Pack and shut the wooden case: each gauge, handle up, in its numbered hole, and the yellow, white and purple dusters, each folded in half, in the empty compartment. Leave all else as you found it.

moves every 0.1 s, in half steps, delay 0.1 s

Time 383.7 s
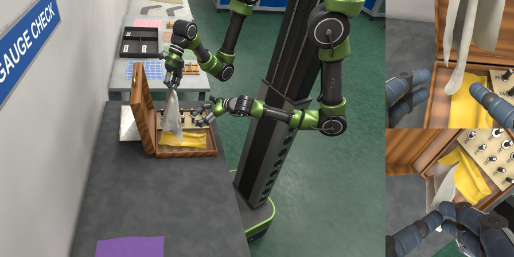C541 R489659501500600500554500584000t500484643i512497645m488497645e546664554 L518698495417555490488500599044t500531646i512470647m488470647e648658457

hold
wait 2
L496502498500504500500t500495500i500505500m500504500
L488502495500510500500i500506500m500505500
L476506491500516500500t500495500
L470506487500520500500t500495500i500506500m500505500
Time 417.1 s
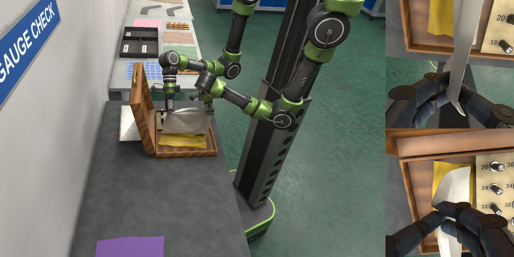C541 R485699509500600500488500599000t500484643i512496644m488496645e557666564 L534702512524597504488499599000t500507646i512498647m488497648e605666470

R505518482 L503522482
R504518480 L504520483
R504520480 L504520483
R505518482 L504520483
R505518482 L504520483
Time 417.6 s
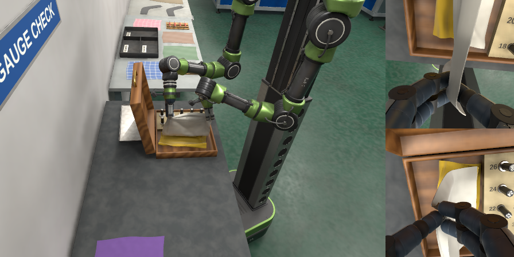C541 R486703505500600500488500599000t500484643i512496644m488496645e557666564 L535707508524597504488499599000t500507646i512498647m488497648e607666470

R505514485 L504518486
R505512488 L504512489
R503508492 L503508492
L503504495
hold
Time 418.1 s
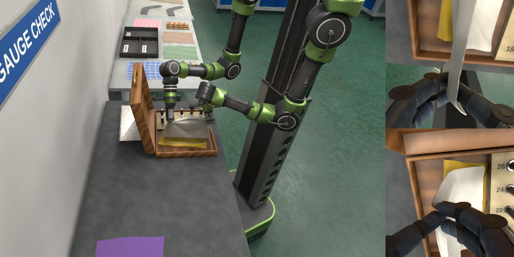C541 R486706502500600500488500599000t500484643i512496644m488496645e557666563 L535709505524597504488499599000t500507646i512498647m488497648e608666469

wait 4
R503500500 L503500500
R503504497 L502504499
R503508495 L503508497
R503514492 L503516495
R504520489 L503520492
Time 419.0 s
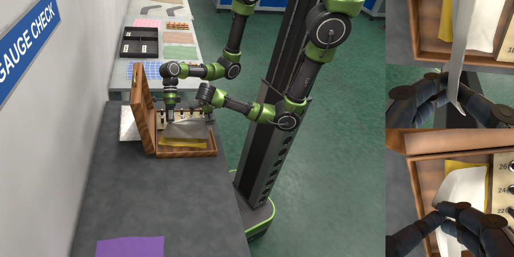C541 R486707501500600500488500599000t500484643i512496644m488496645e557666563 L535711505524597504488499599000t500507646i512498647m488497648e608666469

R504524489 L504524489
R502524487 L504524489
R504524489 L504524489
R505524488 L504524489
R505524488 L504524489
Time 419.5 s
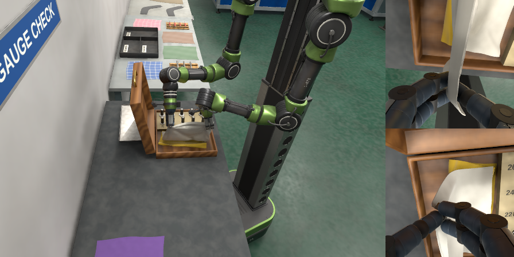C541 R487713499500600500488500599000t500484643i512496644m488496645e557666563 L535716503524597504488499599000t500507646i512498647m488497648e609666469

R504524486 L502526490
R504522486 L502526490
R502524487 L501524489
R504522489 L504522489
R505520490 L502520490
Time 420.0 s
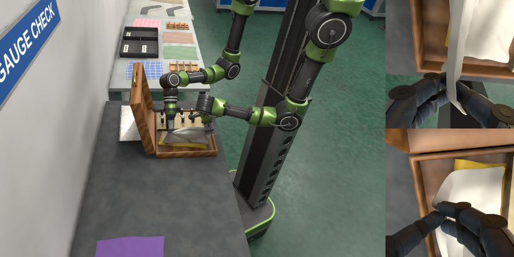C541 R487718496500600500488500599000t500484643i512496644m488496645e556666562 L535722500524597504488499599000t500507646i512498647m488497648e610666469

R503514492 L503516495
R503510495 L502510496
R503506497
L502502499
hold
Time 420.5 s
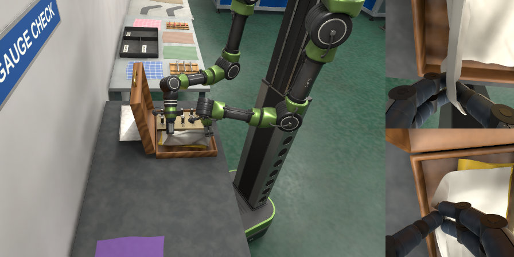C541 R487720494500600500488500599000t500484643i512496644m488496645e556666562 L535724499524597504488499599000t500507646i512498647m488497648e610666469

hold
hold
hold
hold
hold
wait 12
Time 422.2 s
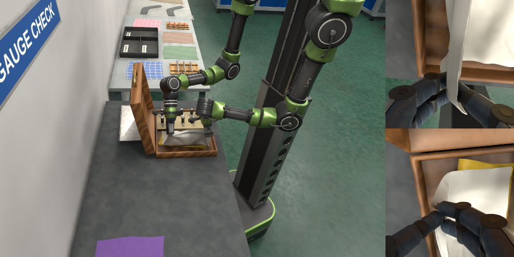C541 R488720494500600500488500599000t500484643i512496644m488496645e556666562 L535724499524597504488499599000t500507646i512498647m488497648e610666469

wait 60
R501504502 L501502504
R501508504 L501506507
R498516507 L499512511497500500500
R499520511 L498514515494500500500
R498520515 L497516518493500498500
R497518521497500500500 L497514521492500499500
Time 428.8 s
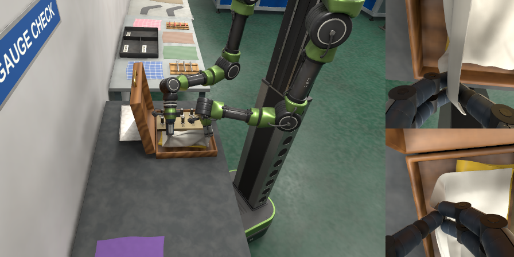C541 R487724496500600500488500599000t500484643i512496644m488496645e556666563 L535727501524597501488501599000t500507646i512498647m488497648e608666469

R496516522 L497514521490500498500
R494516524497500500500 L497514521489500499500
R496516522497500500500 L497512521489500499500
R496516522497500500500 L496514520489500499500
R497516524497500500500 L496514520490500501500
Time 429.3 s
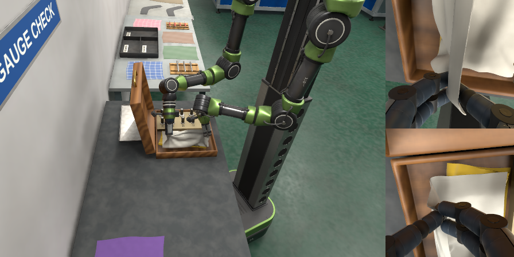C541 R486728501501600497488503599000t500484643i512496644m488496645e557666564 L534730506525597494488510599000t500507646i512498647m488497648e605666470

R497516524496500501500 L496514520490500501500
R497518524 L497514521490500501500
R497518524497500500500 L499514520489500499500
R496518522497500500500 L499516520490500498500
R496516522497500500500 L497514521490500498500
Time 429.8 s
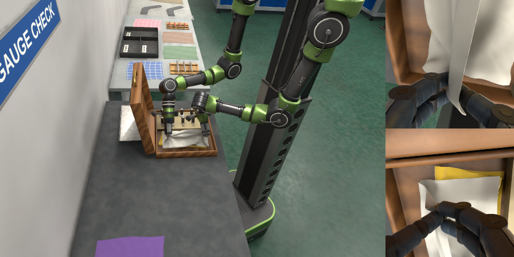C541 R484732506501600495488505599000t500484643i512496644m488496645e558666565 L533733510526596486489518598000t500507646i512498647m488497648e601665472

R496516522497500500500 L497516521490500498500
R497516524497500500500 L497516521490500501500
R497516524497500500500 L497516521490498501500
R499516523 L497516521492500499500
R499516520497500500500 L499514520493500498500
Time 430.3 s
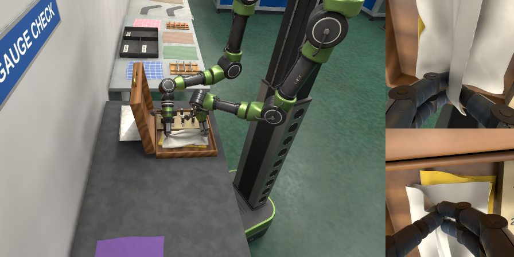C541 R483735511501600493488507599000t500484643i512496644m488496645e559666565 L532737514527594479488525596000t500507646i512498647m488497648e597664475

R497514518 L497512518494500500500
R499510514 L499510514
R498506510 L499508511496500501500
R501504504 L501504507
hold
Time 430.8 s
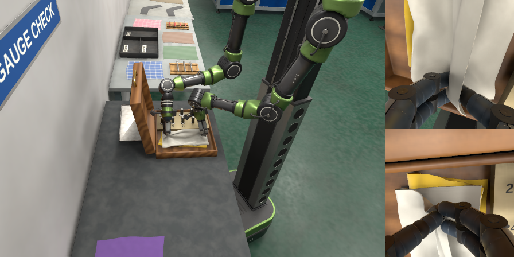C541 R482738514502600492488508599000t500484643i512496644m488496645e559666565 L531739517527593475489528595000t500507646i512498647m488497648e594664477

hold
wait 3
L503500497
hold
hold
hold
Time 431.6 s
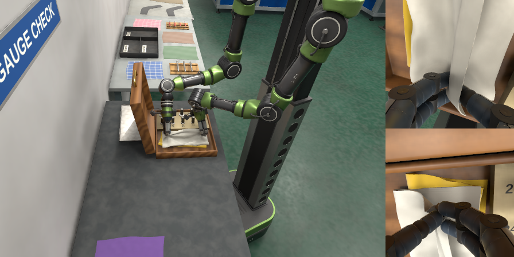C541 R482738514501600492488508599000t500484643i512496644m488496645e559666565 L531739517527593475489529595000t500507646i512498647m488497648e594664477

hold
R501500504 L501500502
R501502507 L503502503
R501504513 L501504504499500498500
R500506516 L501506507497500500500
R499506517501500502500 L499506508
R499508517 L501506507497500500500
